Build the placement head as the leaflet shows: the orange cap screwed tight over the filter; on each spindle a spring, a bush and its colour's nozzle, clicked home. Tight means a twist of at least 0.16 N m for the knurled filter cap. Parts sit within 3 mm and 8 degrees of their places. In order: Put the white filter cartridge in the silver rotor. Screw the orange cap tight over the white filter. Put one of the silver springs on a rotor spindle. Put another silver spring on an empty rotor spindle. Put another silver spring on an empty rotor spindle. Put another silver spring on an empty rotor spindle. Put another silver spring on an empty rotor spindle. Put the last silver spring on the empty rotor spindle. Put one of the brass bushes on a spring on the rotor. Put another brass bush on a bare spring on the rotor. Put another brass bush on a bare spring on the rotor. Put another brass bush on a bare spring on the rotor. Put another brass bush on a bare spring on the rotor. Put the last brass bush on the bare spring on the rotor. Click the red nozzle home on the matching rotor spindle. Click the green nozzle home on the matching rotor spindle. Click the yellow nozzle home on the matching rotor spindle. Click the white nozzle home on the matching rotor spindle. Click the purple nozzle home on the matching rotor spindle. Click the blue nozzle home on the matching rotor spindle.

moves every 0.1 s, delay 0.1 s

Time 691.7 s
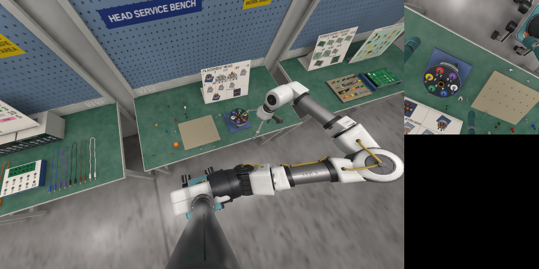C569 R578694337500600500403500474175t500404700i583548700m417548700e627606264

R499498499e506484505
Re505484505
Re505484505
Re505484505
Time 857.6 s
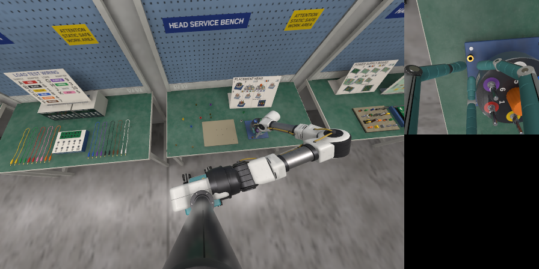C569 R612772353500600500550500586021t500483699i515508700m486508699e630633288

R499535498
R499521499
hold
hold
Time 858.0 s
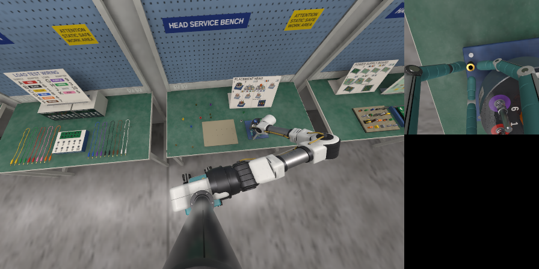C569 R612783352500600500553500584021t500483699i515508700m486508699e632645289

hold
hold
R499504497
R500509496
R500514496
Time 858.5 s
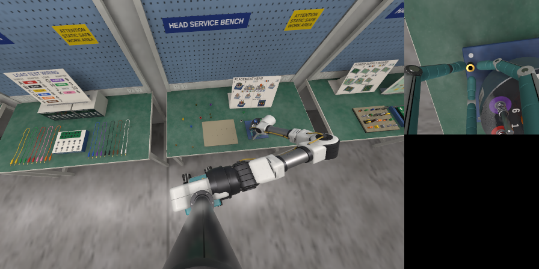C569 R612784352500600500553500585021t500483699i515508700m486508699e632646289

R500514497
R499510498
hold
hold
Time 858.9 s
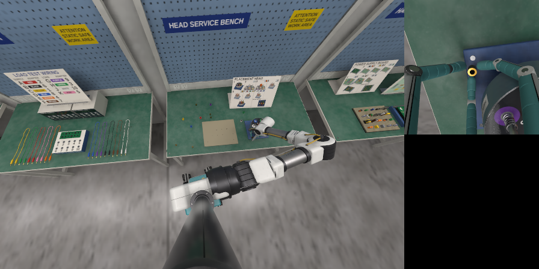C569 R612789352500600500553500585021t500483699i515508700m486508699e632650289

hold
R500498500500499499500
Rt500502500i497499500m502499500
R500498500t500505500i495498500m504498500
Ri495498500
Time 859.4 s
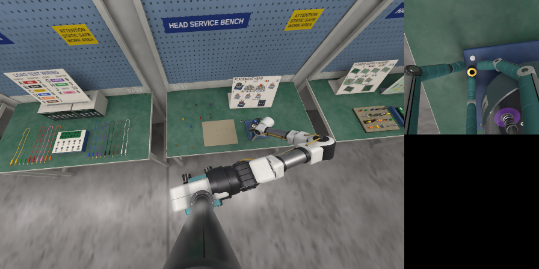C569 R612789352500600500553500585020t500484699i514508700m486508699e632651289

Rt500505500i495497500m504498500
Rt500501500i499499500m504498500
Rt500503499i496497498m503498499
Rt500507497i491494495m508495496
Ri490494496
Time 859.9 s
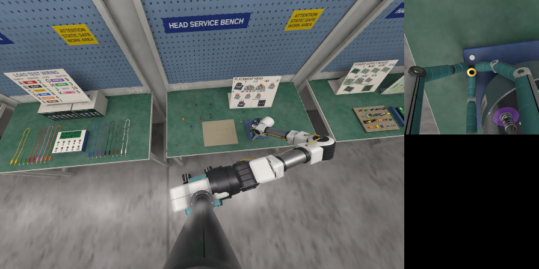C569 R612789352501600500553500585012t500488700i511506700m489506700e632651289

Rt500505498i493496497m507496497
hold
Ri493496498
Ri492496497
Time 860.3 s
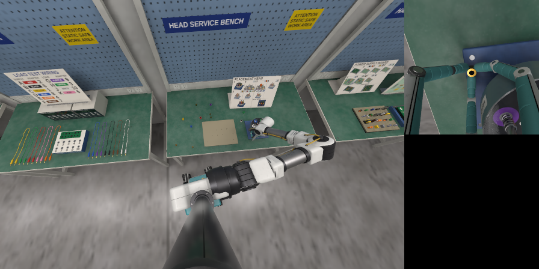C569 R612789352501600500553500585010t500489699i510506699m489506699e632651289

Rt500506498
hold
Rm508496497
R499494499i491495497
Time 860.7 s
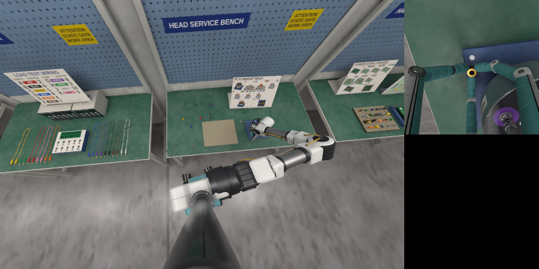C569 R612789352501600500553500585010t500489699i510506699m489506699e632651289

R499486499
R499474499m509495497
R499462499t500506498
R499450499500502500500
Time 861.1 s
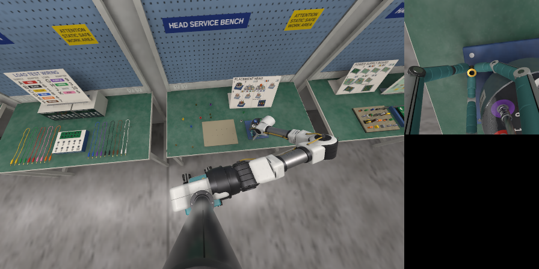C569 R612784352501600500553500585010t500489699i509506699m490506699e632648289

R501441500500506500500i490495496
R507437502500512500500e489442496
R515438507501517500500e489450494
R525448512501520501500t500507498m510495496
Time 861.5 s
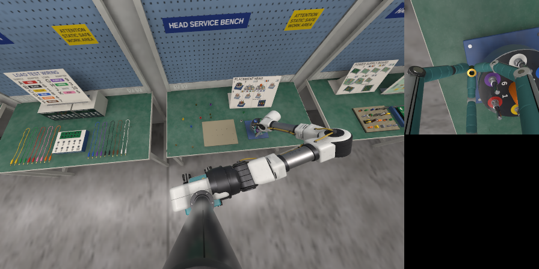C569 R614766353501600501559499581010t500489699i509506699m489506699e630631288

R536462519501521501500
R542479522500519501500
R542492522500516500500
R534502517500512500500
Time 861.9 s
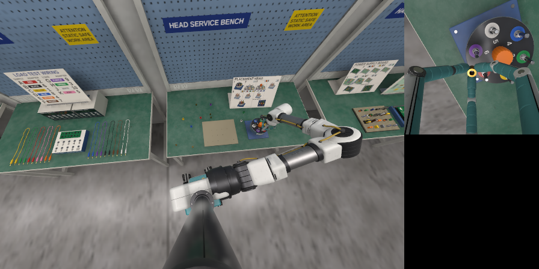C569 R625755359500600501575499566010t500489699i509506699m490506699e628622286

R523508511
R512510505500504499500
hold
hold
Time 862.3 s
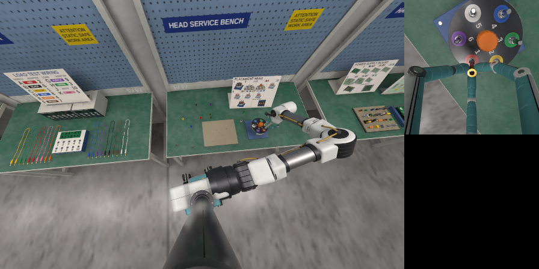C569 R632757363500600501581499559010t500489699i509506699m490506699e629628287

hold
hold
R499500498
R499501498
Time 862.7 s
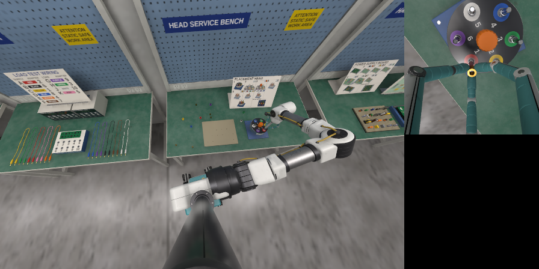C569 R633758363501600501581499559010t500489699i509506699m490506699e630629288

R499503498
R499504498
R499504498
R499504498
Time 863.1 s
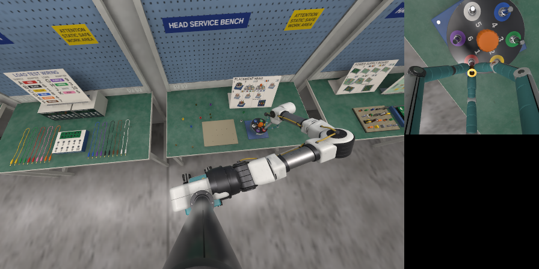C569 R633760363501600501581499559010t500489699i509506699m490506699e630630288

hold
R499501499
hold
hold
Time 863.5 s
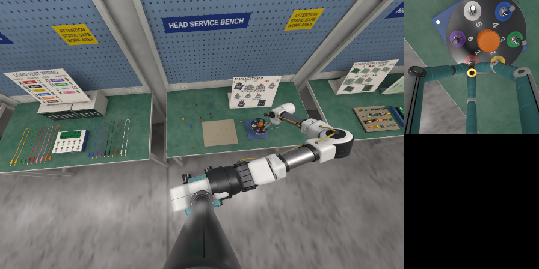C569 R633761363501600501581499559010t500489699i509506699m490506699e630631288

hold
R499504498
R499509498
R499512498
R499511499t500505498i492496497m508496497
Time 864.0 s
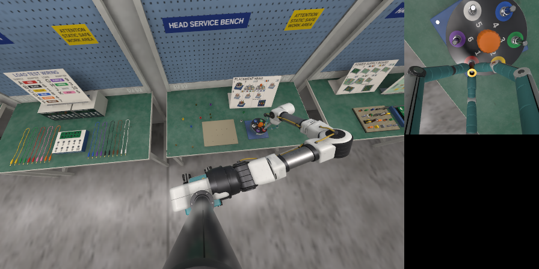C569 R633762363501600501581499559010t500489699i509506699m490506699e630632288

Rt500502499i497499499m503499499
Rt500499500i501500500m499500500
Rt500499500i501501500m499501500
Rt500498500i501501500m498501500
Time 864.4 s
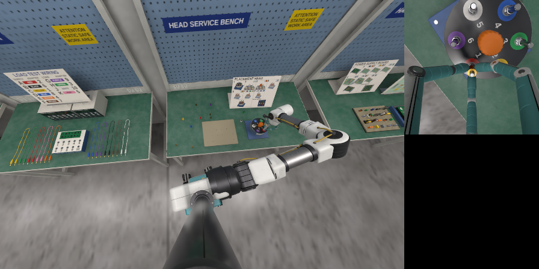C569 R633765363501600501581499559012t500488699i510506699m489507699e631635288

Rt500498500i502501500m498501500
Rt500496500i503502500m497502500
Rt500496500i504502500
Rm498501500
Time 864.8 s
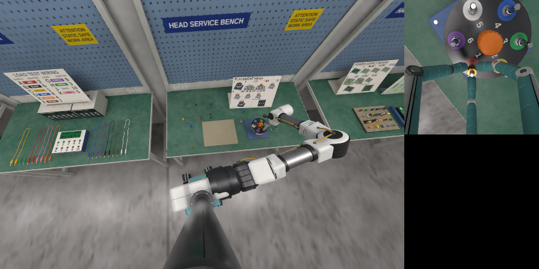C569 R633765363501600501581499559018t500485699i513508699m486508699e631635288

hold
Rt500499501i501500500
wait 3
R499488498t500498500i502501500m498501500
R497477499
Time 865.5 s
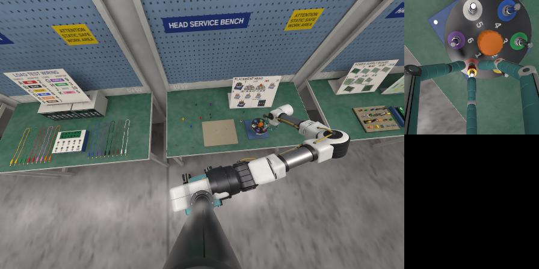C569 R633765363501600501581499559024t500482700i516509700m485509699e631635288

R486466503500498500500
R472463508500495500500
R456471515500492500500
R443484519500490500500
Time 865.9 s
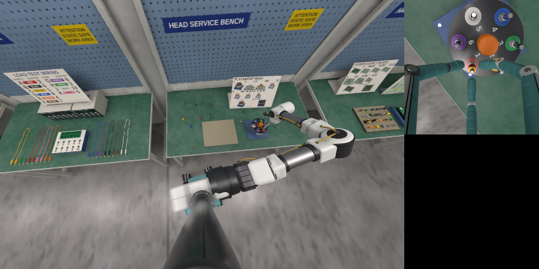C569 R629757364501600501580499560028t500480700i518510700m483510699e629629288

R435498522500489501500
R433507523500488501500
R437511522500488501500
R441513520500487500500e495617505
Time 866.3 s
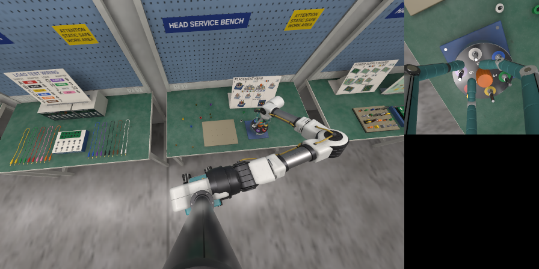C569 R611754371501600501572499569028t500480700i518510700m483510699e631640290

R442514521500487500500e482613512
R439515523500486500500
R434516524500484500500
R431516525500483499500
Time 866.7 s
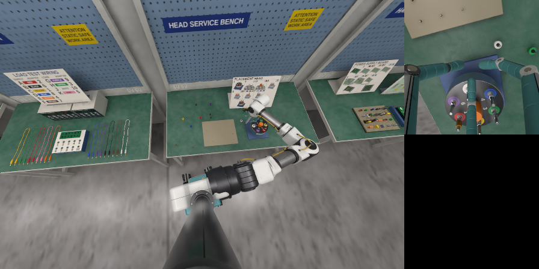C569 R592759378500600501561500579028t500480700i518510700m483510699e627676293

R431516524501483499500
R432517524501483499500
R433517523501483500500
R434517524500484500500
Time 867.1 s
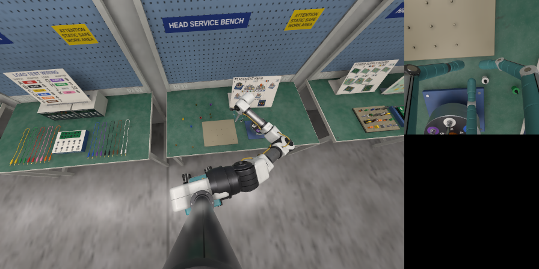C569 R571765386500600500545500589028t500480700i518510700m483510699e614695305

R433517524500484500500
R433517524500485500500
R433518523501485500500
R434518523501486500500
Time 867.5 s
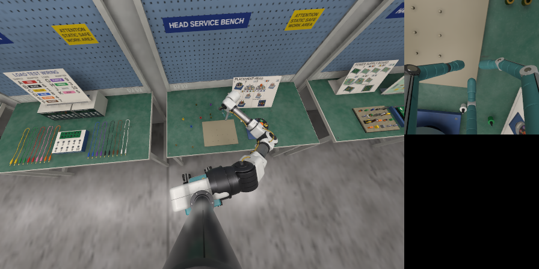C569 R550771394500600500529500596028t500480700i518510700m483510699e597705316

R436521522501488500500
R439525521501489500500
R449530517501491500500
R463533512501493500500
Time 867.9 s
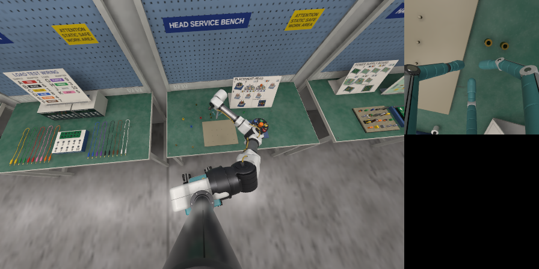C569 R529778402500600499515501599028t500480700i518510700m483510699e580709325

R478532507
R490528503
R496519500
hold
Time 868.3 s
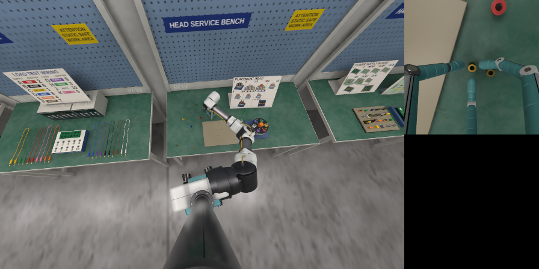C569 R520789406500600500509500600028t500480700i518510700m483510699e570712328

hold
hold
hold
R500499499
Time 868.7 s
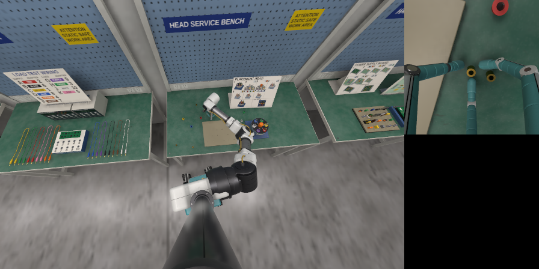C569 R520791406500600500508500600028t500480700i518510700m483510699e569713327

hold
R500499499500499500500t500503500i497498500m502499500
Rt500504499i495497499m504498499
R501499499t500507498i491495497m508495498
Rt500505500i497498500m503498500
Ri498499501m502499501
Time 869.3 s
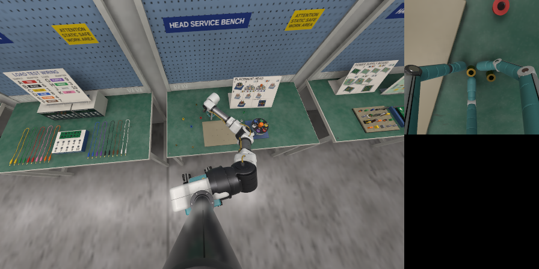C569 R520792406500600500508500600018t500484699i512507698m487508698e569713327

Rt500498501i499499502m501499502
Ri497498500m503498500
Ri495498500m504498500
Rt500502499i497499499m503499499
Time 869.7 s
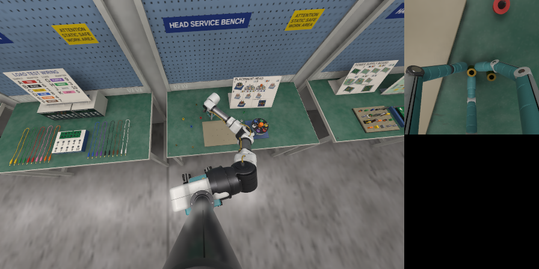C569 R521792406500600500508500600014t500485700i511506700m489506700e569713327

Rt500507498i492496497m507496497
Rt500509497i489494495m511494495
hold
hold
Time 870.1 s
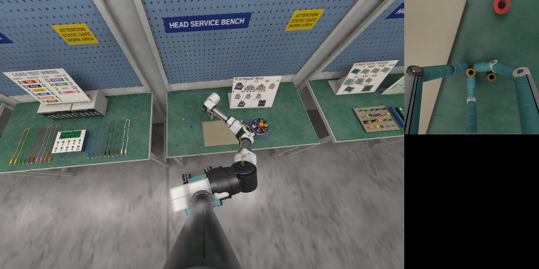C569 R521792406500600500508500600010t500487699i509504699m490505699e569713327

Ri490496496
hold
hold
R500489498
R503479497e509492503
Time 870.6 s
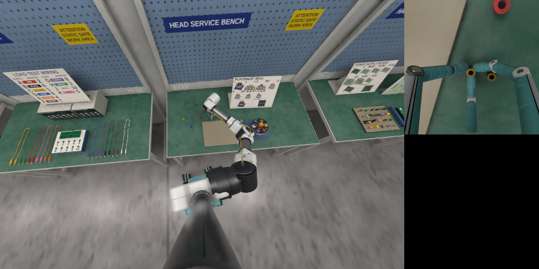C569 R521792406500600500508500600010t500488698i509504699m490505699e569713327

R514468495
R528464492
R543466488i489497496
R553470485
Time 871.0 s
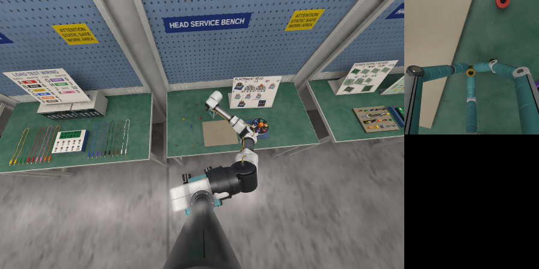C569 R528781404500600501508499600010t500488698i509504699m490505699e579709326

R560474483
R563477483
R565479482499499500500
R565480482
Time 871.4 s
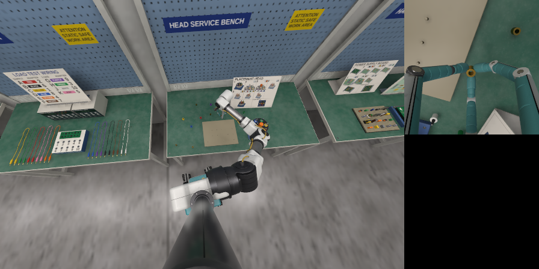C569 R547774399499600501508499600010t500488698i509505699m489506699e595705319

R565480482
R564480482e546470474
R564480482
R565480482500499499500
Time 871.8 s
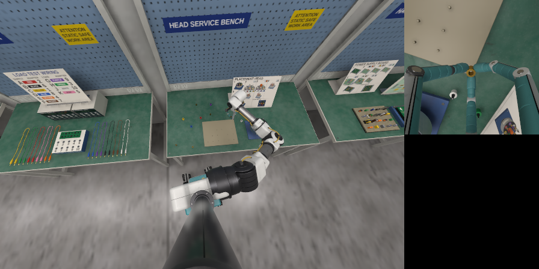C569 R568768393499600500507500600010t500488698i509505699m489506699e609696310

R565480482m511495496
R565481482
R564480482
R565480482500500500500
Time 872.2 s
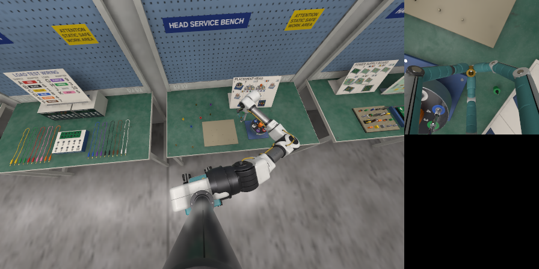C569 R586763389500600500506499600010t500488698i509505699m490506699e619687304

R565480482
R565480482
R565480482
R564480482
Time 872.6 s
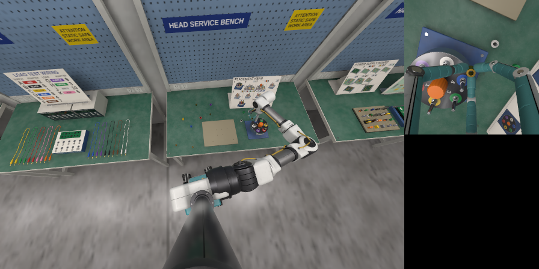C569 R607758383500600500506500600010t500488698i509505699m490506699e628671295

R564483482500499500500
R562486483
R556495484
R546502487
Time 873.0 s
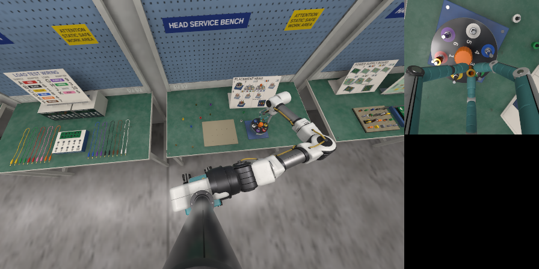C569 R628753378500600501505500600010t500488698i509505699m490506699e632653290

R531511490
R517515494i489497497m512496496
R506513496
R501507498501500499500
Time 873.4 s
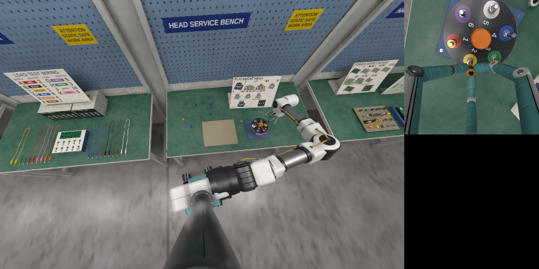C569 R638757375499600500505500600010t500488698i509505699m490506699e632648289

hold
hold
hold
hold
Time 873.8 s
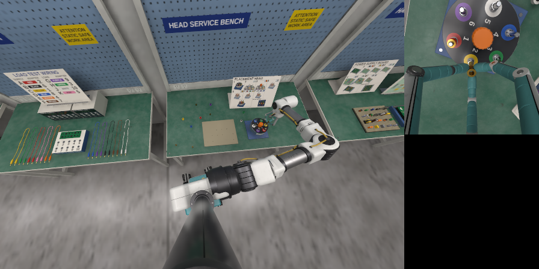C569 R638758375500600501505499600010t500489698i509505700m490507699e632649289

R499499498
R499500497
R499501497t500504499i488497495m511494496
R499503498
R499504498
R499504498
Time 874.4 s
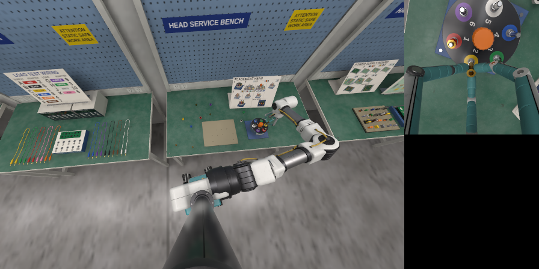C569 R638759375500600501505499600010t500488698i508505699m490506699e632649289

R499502498
hold
hold
hold
R499504498
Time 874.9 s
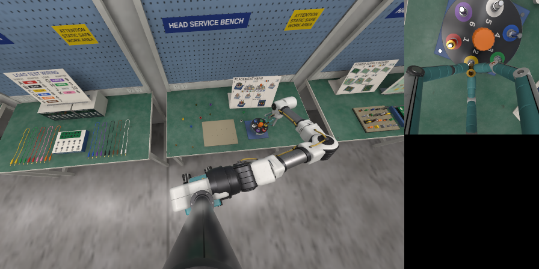C569 R638760375500600501505499600010t500488698i508505699m490506699e632650289

R499509498
R499512498
R499511498t500504499i492497497m509497497
R499507498t500501500i497499499m503499499
